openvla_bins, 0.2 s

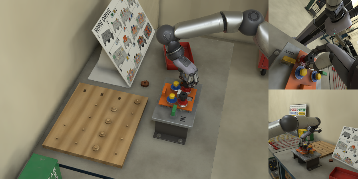R 193 -29 1346, -1 71 70, 81 42 -41, 22, tips 13 22 104, 20 57 105, 5 57 105, -8 34 53. Base. Camera 1075, 1 -71 -70

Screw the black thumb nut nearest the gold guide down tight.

129 128 128 127 172 171 24 128 128 128 128 127 127 128 128 128 128 128 128 128 128 128
